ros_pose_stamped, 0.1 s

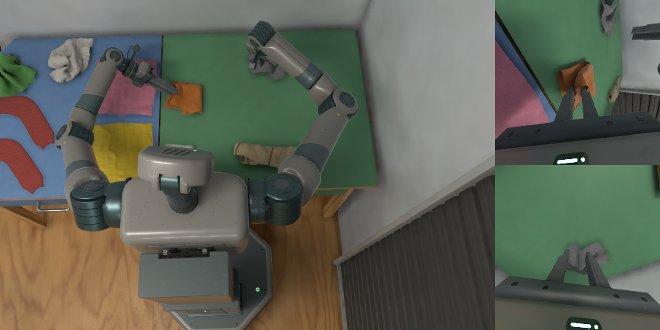R 688 -251 942, 17 -13 -98, 61 79 0, 40. L 644 118 849, -21 -78 -59, -16 -57 81, 17. Base. Camera -215 -135 2357, 34 -2 -94, -3 -100 1
right_pose: {position: {x: 0.6877, y: -0.2513, z: 0.9417}, orientation: {x: 0.319, y: 0.942, z: -0.032, w: 0.101}}
right_gripper: {position: 0.0396}
left_pose: {position: {x: 0.6436, y: 0.1179, z: 0.8493}, orientation: {x: 0.883, y: -0.118, z: -0.060, w: 0.450}}
left_gripper: {position: 0.0171}
base: {forward: 0.0000, left: 0.0000, turn_left: 0.000}

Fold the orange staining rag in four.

right_pose: {position: {x: 0.6877, y: -0.2512, z: 0.9417}, orientation: {x: 0.319, y: 0.942, z: -0.032, w: 0.101}}
left_pose: {position: {x: 0.6460, y: 0.1269, z: 0.8502}, orientation: {x: 0.883, y: -0.118, z: -0.059, w: 0.451}}
left_gripper: {position: 0.0176}
base: {forward: 0.0000, left: -0.0001, turn_left: 0.000}
